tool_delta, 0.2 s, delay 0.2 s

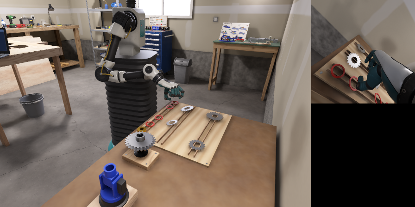R 111 452 955, 24 94 -26, 86 -33 -38, 30, tips 16 16 107, 16 78 108, 6 44 74, -10 40 66, -21 39 59. Base. Camera 1300, 0 44 90, 100 0 0

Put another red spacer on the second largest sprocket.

R538484506525514477501t500500500i500500500m500500500r500500500l499500499 B500500500
